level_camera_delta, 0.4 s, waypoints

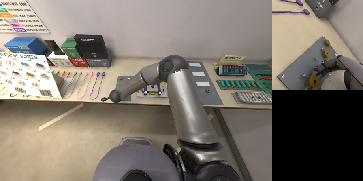R -110 585 320, 0 100 0, 4 0 100, 21, tips 13 22 104, 20 55 105, 5 56 105, -8 34 53. Base. Head 2 58. Camera 598, 0 85 53, 100 0 0

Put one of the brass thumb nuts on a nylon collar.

R521444514500494500485t501510498i499494499m500494498r500500497 B500500500
